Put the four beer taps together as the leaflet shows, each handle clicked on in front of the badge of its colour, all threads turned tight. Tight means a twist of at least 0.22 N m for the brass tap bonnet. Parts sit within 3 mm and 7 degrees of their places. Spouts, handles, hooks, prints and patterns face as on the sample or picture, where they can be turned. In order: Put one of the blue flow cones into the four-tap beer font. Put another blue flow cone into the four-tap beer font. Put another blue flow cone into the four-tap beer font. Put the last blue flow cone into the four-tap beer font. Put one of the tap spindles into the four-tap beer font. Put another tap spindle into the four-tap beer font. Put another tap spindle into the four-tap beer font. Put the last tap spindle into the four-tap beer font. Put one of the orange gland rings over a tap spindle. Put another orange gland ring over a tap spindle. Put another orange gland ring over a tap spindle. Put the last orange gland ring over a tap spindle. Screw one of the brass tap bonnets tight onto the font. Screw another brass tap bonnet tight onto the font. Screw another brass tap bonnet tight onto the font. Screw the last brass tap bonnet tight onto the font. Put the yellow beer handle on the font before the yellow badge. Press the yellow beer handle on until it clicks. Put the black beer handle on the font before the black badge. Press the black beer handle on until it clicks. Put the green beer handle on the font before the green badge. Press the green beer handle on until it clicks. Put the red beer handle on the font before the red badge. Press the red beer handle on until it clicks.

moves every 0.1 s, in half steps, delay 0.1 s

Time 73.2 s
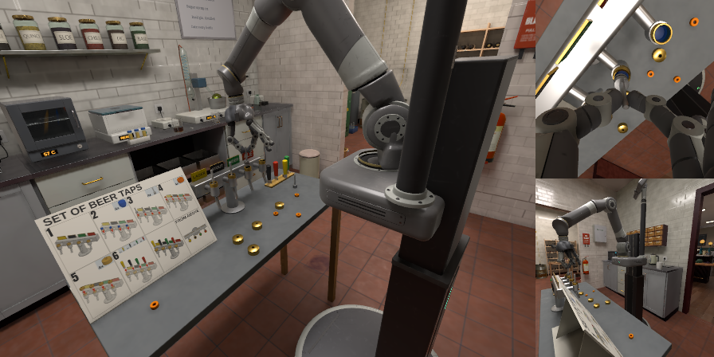C525 R474578494508600500600492499003t500486675i530606672m500512678r470595676e525460431

R500518500
R500514500
R502508500
hold
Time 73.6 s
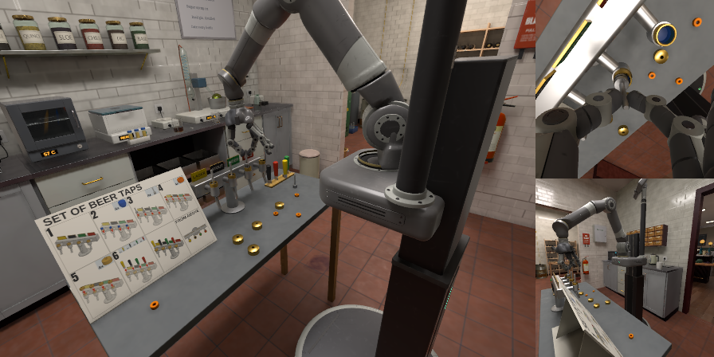C525 R474582494508600500600492499003t500486675i530606672m500512678r470595676e524461432

hold
hold
R500494500
R500486500
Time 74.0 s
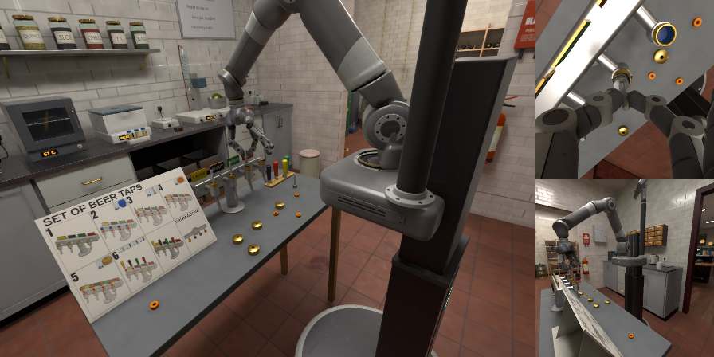C525 R474582494508600500600492499003t500486675i530606672m500512678r470595676e524461432

R500482500
R502484500
R500490500
hold
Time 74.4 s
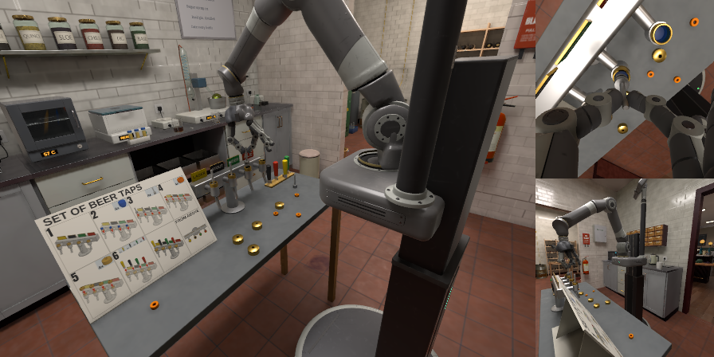C525 R474578494508600500600492499003t500486675i530606672m500512678r470595676e525460431

hold
hold
R500508500
R500518498
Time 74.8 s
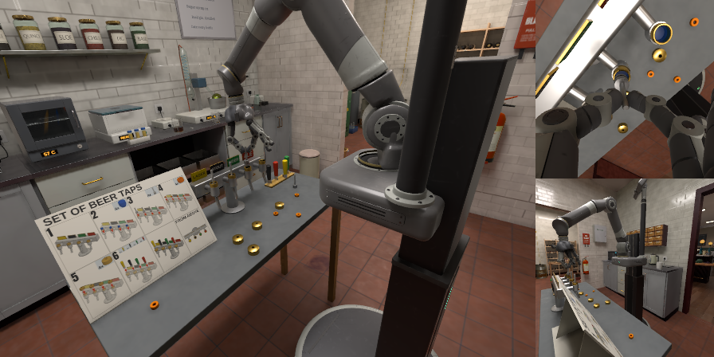C525 R474578494508600500600492499003t500486675i530606672m500512678r470595676e526460431

R500520498
R502516500
R502508500
R500506500
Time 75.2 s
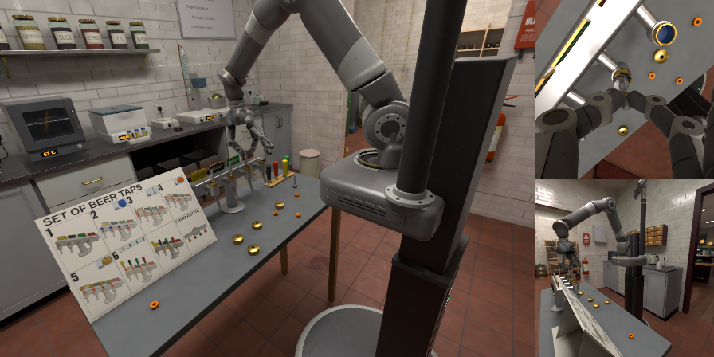C525 R474582494508600500600492499002t500486675i530606672m500512678r470595676e524461431

hold
hold
R500494500
R500486500
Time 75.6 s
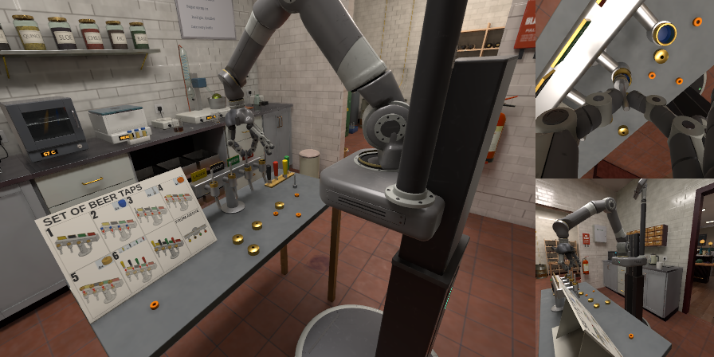C525 R474582494508600500600492499002t500486675i530606672m500512678r470595676e524461431

R500482500
R502484500
R500490500
hold
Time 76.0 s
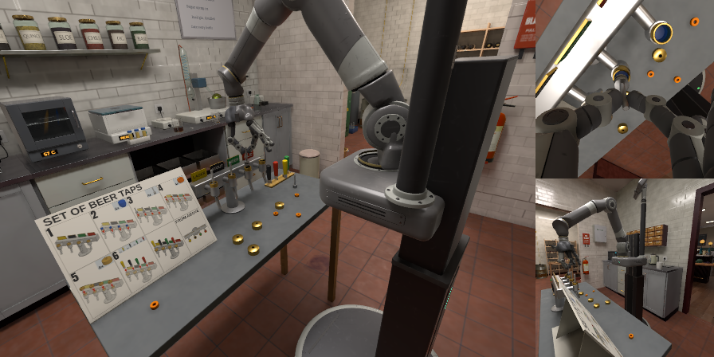C525 R474579494508600500600492499003t500486675i530606672m500512678r470595676e525460431

hold
hold
R504498500
R506500502
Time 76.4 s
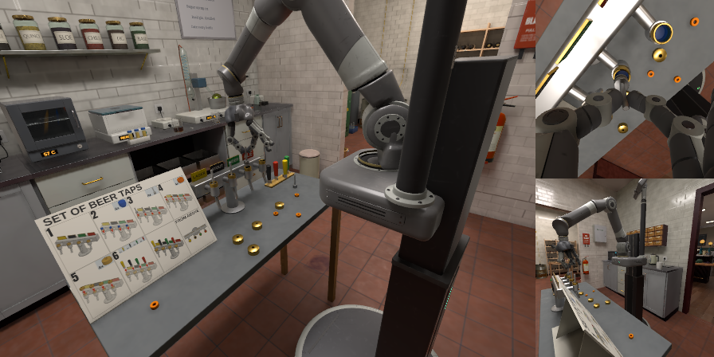C525 R474578494508600500600492499003t500486675i530606672m500512678r470595676e525460431

R504508502
R502516500
R500518500
R500514500
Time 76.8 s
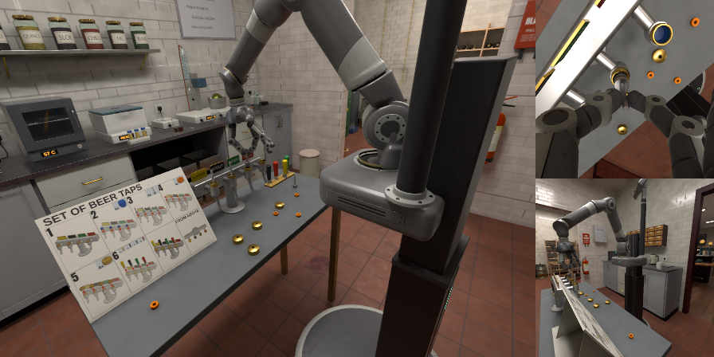C525 R475581494508600500600492499003t500486675i530606672m500512678r470595676e525460431

R500508500
hold
hold
hold
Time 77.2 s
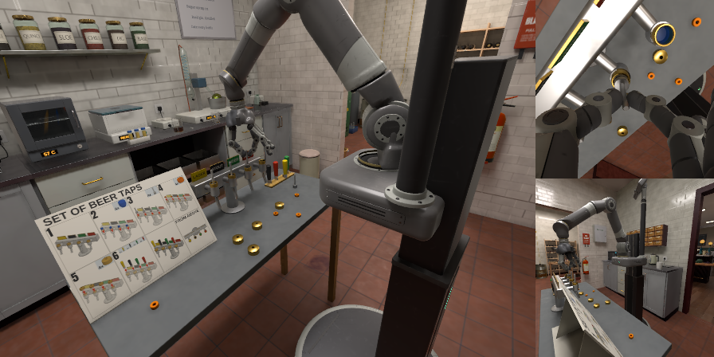C525 R475582494508600500600492499003t500486675i530606672m500512678r470595676e524461432

R500512500t500503499i500501499m500494498
R500522500t500500501i500501500m500499500
R500522500t500498500m500501500
R500514500t500497500i500501499m500503500
R502506500t500496499m500504499
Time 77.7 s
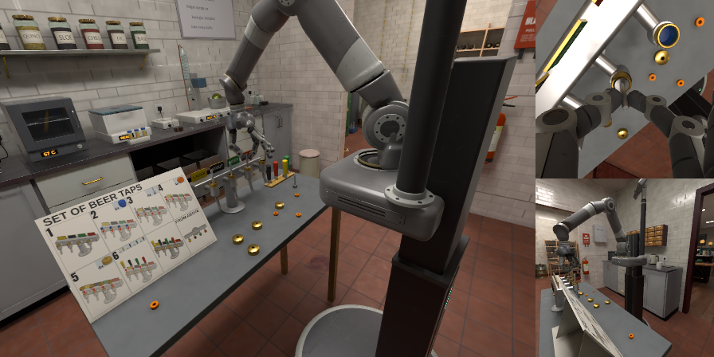C525 R474586494508600499600492499005t500485676i530605672m500513678r470595676e523462432

Rt500494500i500505497m500506500r500508496
Rt500495500i500512492r500516492
Ri500512491r500522487
R500496500i500511491m500502500r500519488
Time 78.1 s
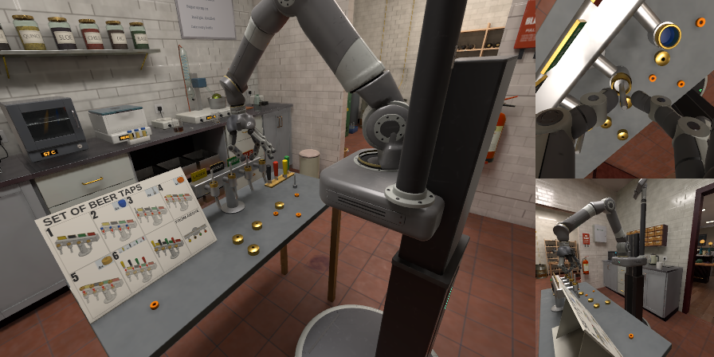C525 R475587495508600500600492499015t500480676i530611668m500518678r470602672e522463433

R504476508i500509492r500514490
R509458523i500509492r500508493
R523466553i500509492
R537490578r500502498
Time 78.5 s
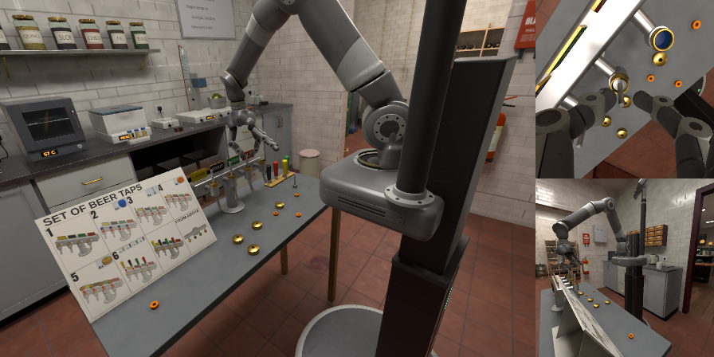C525 R475582497508600500600492499018t500478676i530618663m500520678r470623659e524461433

R549516587i500505496r500503497
R555532579i500505496r500503497e503518552
R564542566i500503497r500505496
R573546557i500501499
